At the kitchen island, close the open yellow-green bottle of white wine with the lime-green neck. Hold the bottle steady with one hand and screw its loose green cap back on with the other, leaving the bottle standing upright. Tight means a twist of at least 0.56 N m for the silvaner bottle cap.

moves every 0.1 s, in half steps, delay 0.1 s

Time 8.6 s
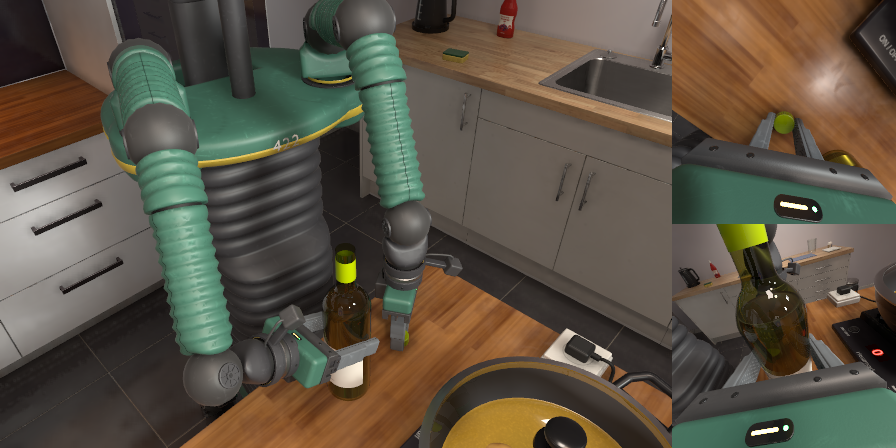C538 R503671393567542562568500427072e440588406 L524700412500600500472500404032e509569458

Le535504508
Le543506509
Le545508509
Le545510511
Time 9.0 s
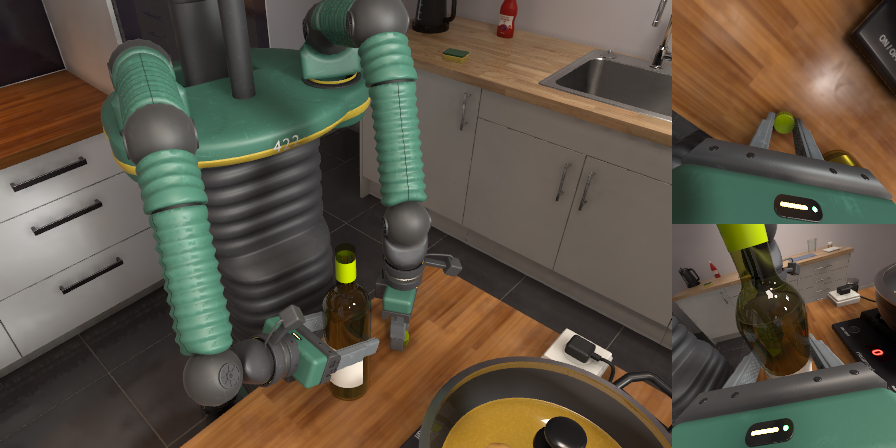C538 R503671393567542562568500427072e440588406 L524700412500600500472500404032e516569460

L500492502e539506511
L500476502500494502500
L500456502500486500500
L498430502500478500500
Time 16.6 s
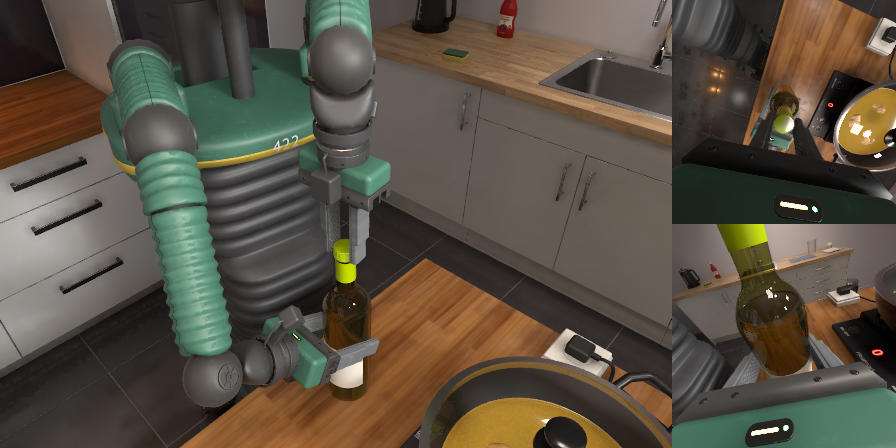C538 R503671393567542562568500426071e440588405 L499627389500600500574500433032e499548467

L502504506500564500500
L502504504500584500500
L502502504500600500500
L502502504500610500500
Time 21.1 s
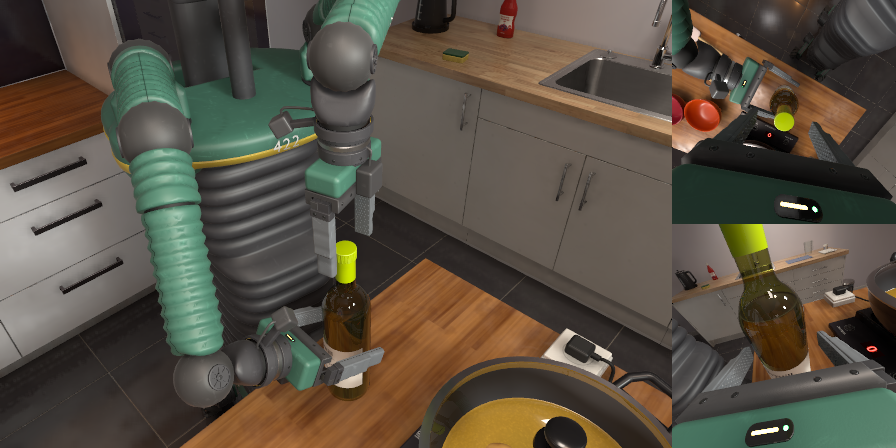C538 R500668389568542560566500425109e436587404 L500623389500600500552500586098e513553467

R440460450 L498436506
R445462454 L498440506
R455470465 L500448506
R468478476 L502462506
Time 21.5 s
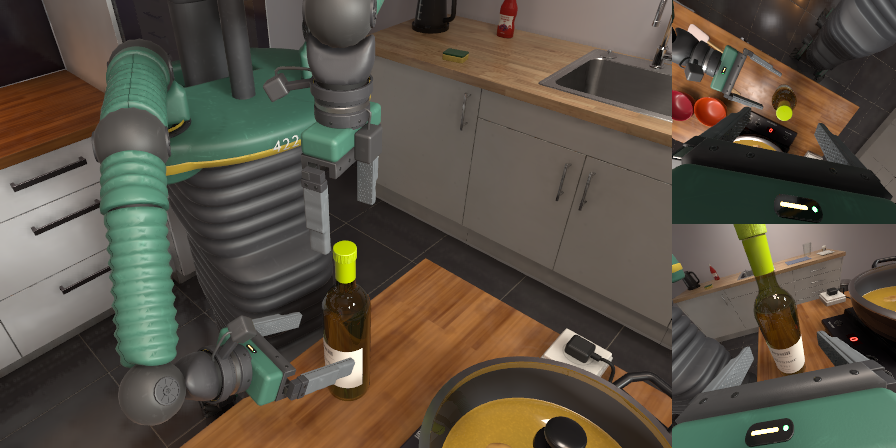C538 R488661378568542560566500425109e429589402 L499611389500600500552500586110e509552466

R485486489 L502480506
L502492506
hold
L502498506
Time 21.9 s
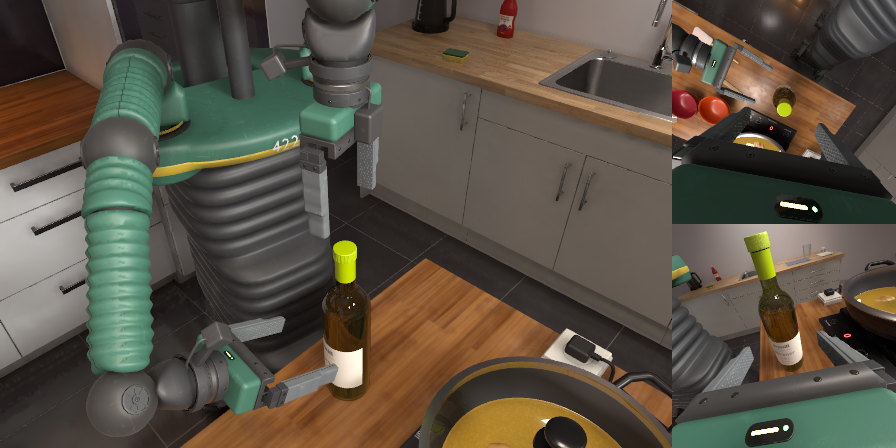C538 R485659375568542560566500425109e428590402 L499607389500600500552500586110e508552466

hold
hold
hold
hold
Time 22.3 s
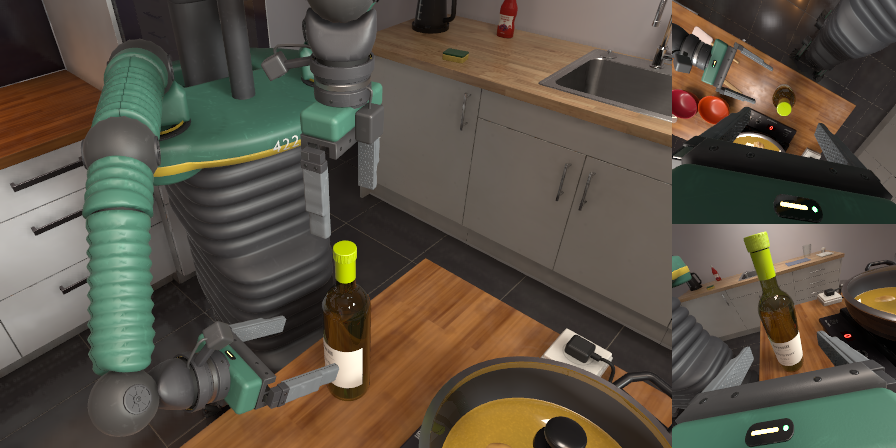C538 R485659376568542560566500425109e428590402 L500607389500600500552500586110e508552466

hold
hold
hold
hold
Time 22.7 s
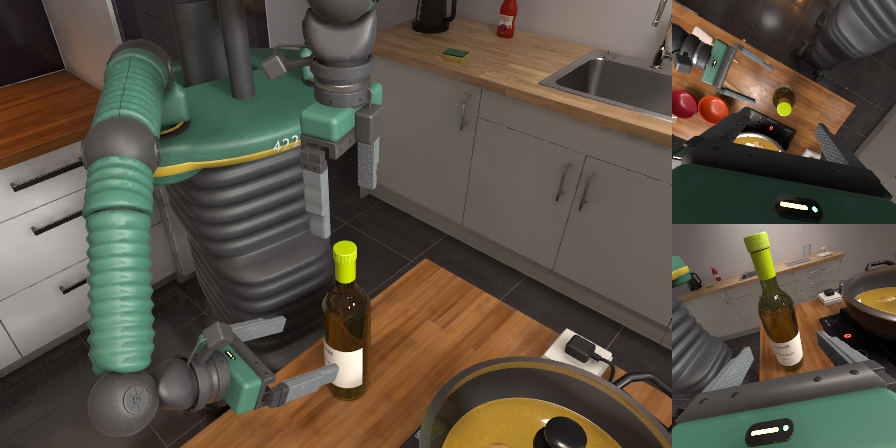C538 R485659376568542560566500425109e428590402 L500607389500600500552500586110e508552466

done
